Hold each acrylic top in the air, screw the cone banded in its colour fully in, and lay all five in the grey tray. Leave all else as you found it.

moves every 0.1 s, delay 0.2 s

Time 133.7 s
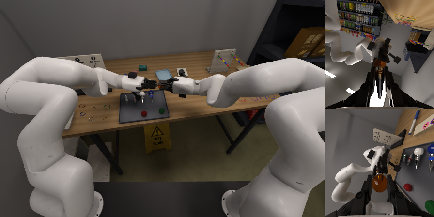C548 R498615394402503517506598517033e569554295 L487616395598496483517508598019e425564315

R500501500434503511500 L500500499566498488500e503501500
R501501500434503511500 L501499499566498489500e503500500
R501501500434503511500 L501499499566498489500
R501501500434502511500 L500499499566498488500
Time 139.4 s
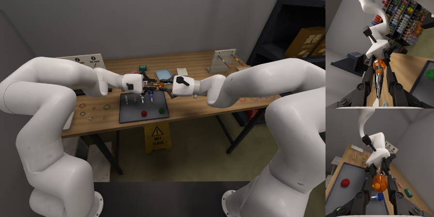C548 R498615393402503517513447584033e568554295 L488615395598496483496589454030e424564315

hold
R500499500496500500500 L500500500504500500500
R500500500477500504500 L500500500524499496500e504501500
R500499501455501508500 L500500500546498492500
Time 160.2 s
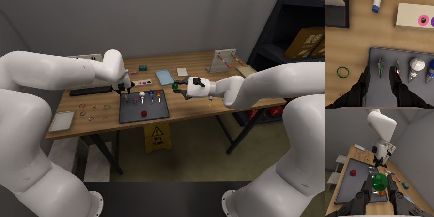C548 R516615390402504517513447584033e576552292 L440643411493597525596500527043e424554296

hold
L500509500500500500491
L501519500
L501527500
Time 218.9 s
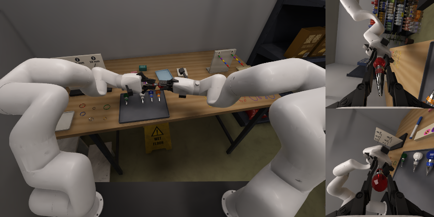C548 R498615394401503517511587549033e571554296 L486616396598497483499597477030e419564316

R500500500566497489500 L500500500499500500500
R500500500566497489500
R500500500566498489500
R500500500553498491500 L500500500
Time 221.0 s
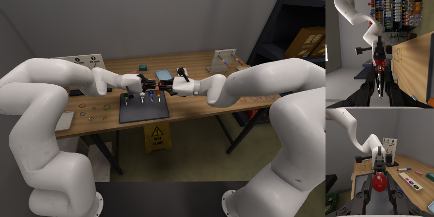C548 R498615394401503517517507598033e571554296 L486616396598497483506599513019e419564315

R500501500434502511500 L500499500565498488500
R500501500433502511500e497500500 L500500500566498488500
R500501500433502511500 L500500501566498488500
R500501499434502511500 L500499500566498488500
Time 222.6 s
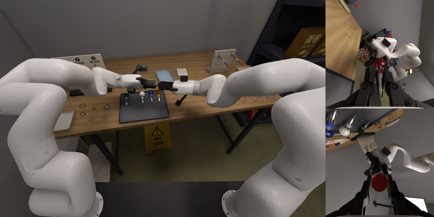C548 R498615394401503517484452414033e572554296 L487615396598496483488416447019e418564316

R500499500435503511500 L500499500566498489500e503500499
R500500500434503511500 L500500500566497489500
R501500500434502511500 L501500500566497489500
R500500500447502509500 L500500500553498491500
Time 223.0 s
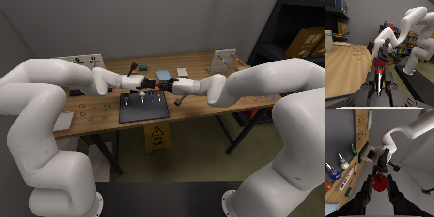C548 R498615393402503517494402484033e573553296 L487615396598496482482490402019e418564316

R500500500470501505500 L500500500530499495500
hold
hold
hold
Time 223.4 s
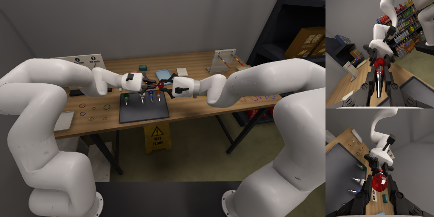C548 R498615394402503517506414550033e573553296 L487615396598496483488557419019e418564315

L500500500500500500511
hold
hold
hold
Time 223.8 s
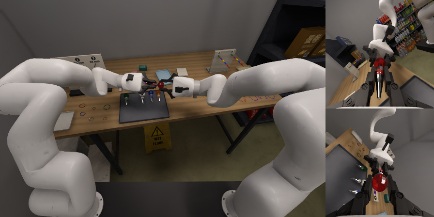C548 R498615394402503517506414551033e573553296 L487615396599496483488558419022e418564315

R500500500504500500500e496500499 L500500500496500501500
R500500500524499496500 L500500500475501504500
R500500500547498492500 L500500499452502508500
R500499500562498490500 L500500500438503511500
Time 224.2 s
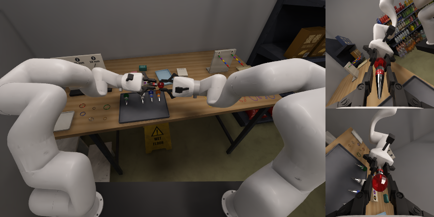C548 R498615394402504517505412547033e572553296 L487615396599497483488554417030e418564315

R500499500565498489500 L500500500435503511500
R500500500566498489500 L500500501434502511500
R500500500565497489500 L500501500434502511500
R500500500565497489500 L500500500434502511500
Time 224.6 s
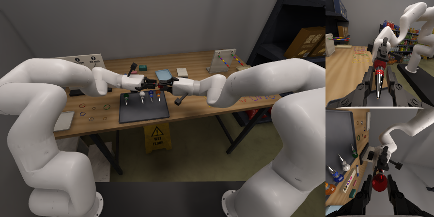C548 R498615394402504517491405470033e572553296 L487615396598496483482476405030e418564315

R500500500565498489500 L499499500434502511500
R500500500565498489500 L499500500435502511500e504500499
R500500500566498489500 L500500500434503512500
R500500500566497489500 L501501500434503511500
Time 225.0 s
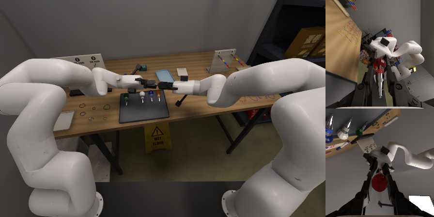C548 R498615394402504517483464408033e572554296 L487615396599496483490409459030e418564315

R500500500566498489500 L500500500434502511500
R500500500567498489500 L500500500434502511500
R500499500566498489500 L500499500434503512500
R500499500566497489500 L500500500434503512500
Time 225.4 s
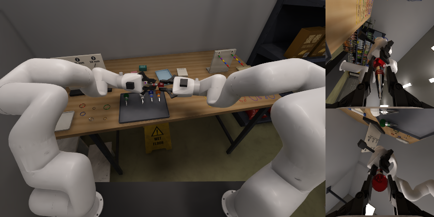C548 R498616394402504517487550414033e572554296 L487616396599496483504410544030e419564315

R500499500565497489500e496500500 L499500500434502511500
R500500501566498489500 L500500500434502511500
R500500500566498489500 L500500500434502511500
R500500500566498489500 L500500500434502511500
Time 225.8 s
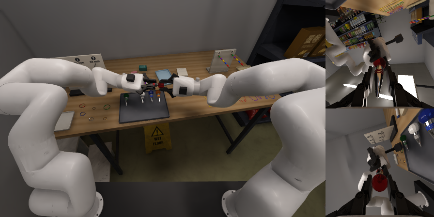C548 R498615394401504516501599484033e571554296 L487615396598496483516478596030e418564315

R500500500566498489500 L500500500435502511500
R500499500566497489500 L500500500435503511500
R500500500566497489500 L501501500434503511500
R500499500566498489500 L500500500433502512500e504500500
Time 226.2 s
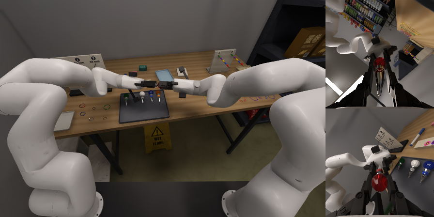C548 R498615394402504517514574566033e571554296 L487615396599496483515562577030e418563315

R500500500566498489500 L500500500434502512500
R500500499566498489500 L500499499434503511500
R500500500562498490500 L499500500438502510500
R500500499542498493500 L500500500458501507500
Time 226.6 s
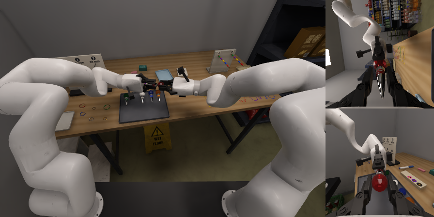C548 R498615394402503517517505598033e571554296 L487615396599497483505599510030e419563315

R500500500 L501500500482501503500
R500500500504500499500
L500501500500500500500
hold
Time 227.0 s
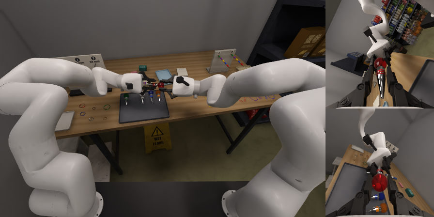C548 R498615394401504517513448584033e571554296 L487615396598497483495589454030e419563315

R500499500
hold
hold
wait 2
L500500500500500500470
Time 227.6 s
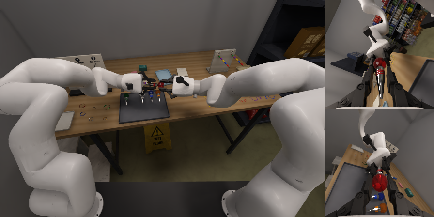C548 R498615394402504517513447584033e571553296 L487615396599497483495589454030e419563315

hold
hold
R500500500
hold
hold
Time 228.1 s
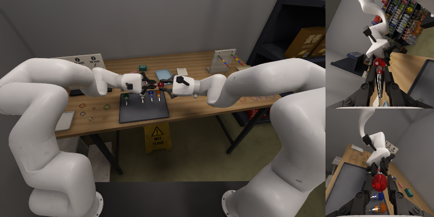C548 R498615394402504517513447584033e571553296 L487615396599497483495589454019e419563315

R500500500487500502500 L500500500513500498500
R500500500464501506500 L500500500536499494500
R500500500444502510500 L500500500556498490500
R500500500436502511500 L500500500564498489500
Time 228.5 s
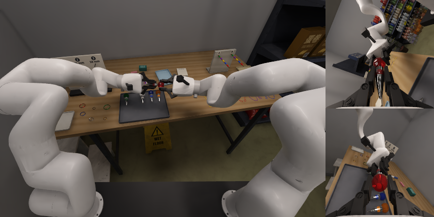C548 R498615394402504517514457589033e571554296 L487615396598497483497593463019e419563315

R500500500435502511500e497500500 L500500500566498489500
R500500500434502511500 L500499500566498489500
R500500500434502511500 L500499500566497489500
R500500500434502511500 L500499501566497488500
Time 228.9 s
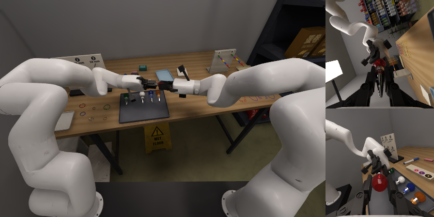C548 R498615394401504517517540590033e571554296 L487616395598497483511588545019e419564315

R500500500435502511500 L501499500566498488500e503501501
R500501500434502511500 L500500500566498488500
R500501500434502511500 L501499500566498489500
R500501500434502511500 L501500500566498489500
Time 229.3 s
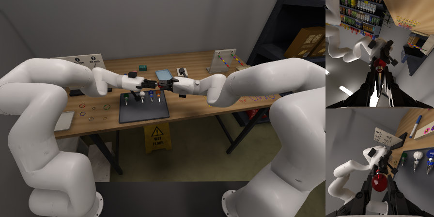C548 R498615394402504517508596526033e571554296 L487616396599496483517519597019e419563315

R500500500434502511500 L500500500566498489500
R500500500434503511500 L501500499565498488500
R500500500434503511500 L500500500566497488500
R500500500434503511500 L501499500566497488500
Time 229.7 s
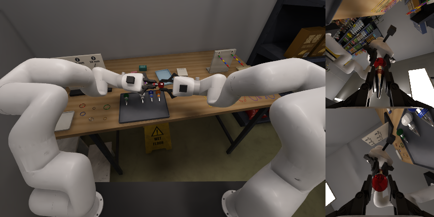C548 R498615394401504516493581442033e571554296 L487616396598497483511436576019e419564315

R500500500435502511500 L501500500566498489500
R500499500434502511500 L501499499566498489500
R500500500434503511500 L501500499565498489500
R500499500435503511500 L501500499565498488500e503500500
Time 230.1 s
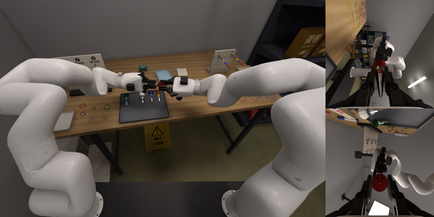C548 R498615394401504517484505401033e572554296 L487615396598497483497400498019e418564315

R500500500435503511500 L501500500565498489500
R500500501434502511500 L501500500566498489500
R499500500434502511500e497500500 L500500499566498489500
R499499500434503511500 L500500499566498489500
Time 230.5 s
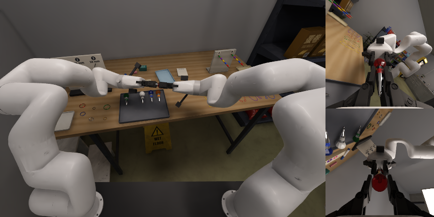C548 R498615394401504517486426435033e572553296 L487615396598497483484439422019e419564315

R499499500434503511500 L501500499567498488500
R500500501435503511500 L501500500565497489500
R500500501447502509500 L501500500553498491500
R499500500470501505500 L501500499530499495500
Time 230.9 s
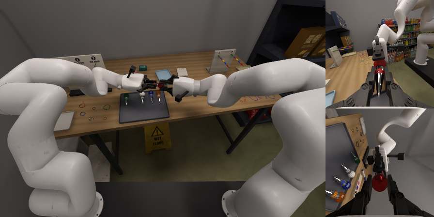C548 R498615394401504517499401516033e572553296 L487615396598496483484523404019e418564315

hold
R499500500499500500500
hold
L501500500500501500511
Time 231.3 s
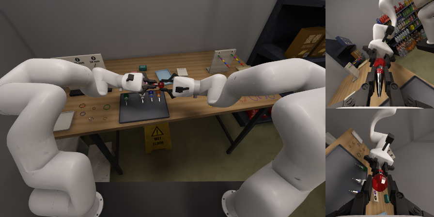C548 R498615394401503517506414551033e572554296 L487615396599497483488558419019e418563315

hold
hold
L499500500
R500500500504500500500 L499500501495499501500
R500500500524499496500 L499500500475500504500
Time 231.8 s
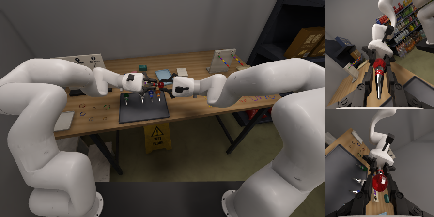C548 R498615394401504517505414551033e572554296 L488615395598496482488558419030e418564316

R500500500547499492500 L500500500453501508500
R500500500562498490500 L500500500438503511500
R500500499565498489500 L500500500435503511500
R500501500565498489500 L499500500434502511500
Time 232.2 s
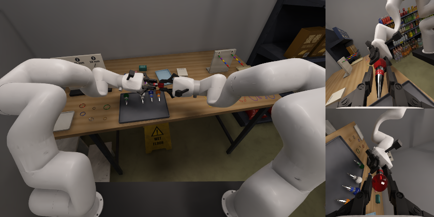C548 R498615394401504517500403524033e572554296 L488615395599496483485531406030e418563315

R500500500565498489500 L499500500434502511500e503500499
R500499500566497489500 L500499500434502511500
R501500500566498489500 L501500500434503511500
R500500500565498489500 L500501500434503511500
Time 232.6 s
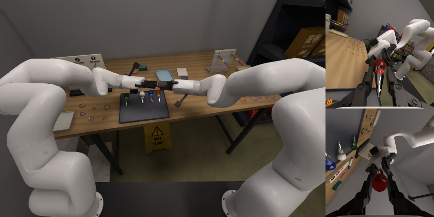C548 R498615394402503517487420441033e572553296 L487615395599496483484446418030e418563315

R500500500565498489500 L500500500434502512500
R500499501566498489500e496500500 L500500500434502512500
R500499501566498489500 L501499499435502511500
R500500501566498489500 L500500500434502511500
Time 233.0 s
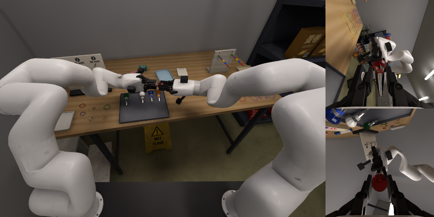C548 R498615394402503517483496402033e572553296 L487616396598496483495401491030e418564315

R500500500566498489500 L499500500434502511500
R500500500566498488500 L500500500434503511500
R500500500565498489500 L501500500434503511500
R500500499566497489500 L501500500433503511500
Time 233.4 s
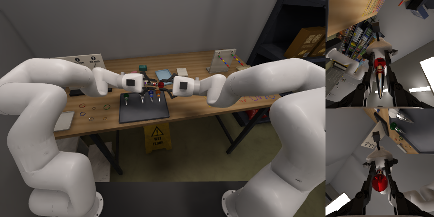C548 R498615394402503517491576436033e571554296 L487615396599497483510430571030e418563315

R500500500566497489500 L499500500435502511500e504500499
R500500500567498489500 L499500500434502512500
R500499500566498489500 L500500500434502512500
R500500499566498489500 L500500501434502511500
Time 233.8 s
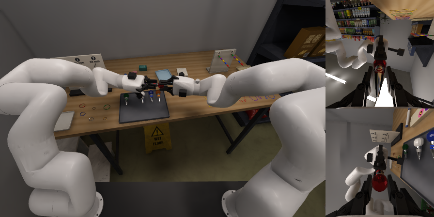C548 R498615394401503517506598517033e571554296 L487615396598496483517512598030e419564315

R500499500566498489500 L500501500434502511500
R500500500565498489500 L501501500434503511500
R500500500566498489500 L500500500434503511500
R500500500566498489500 L500500500434502511500
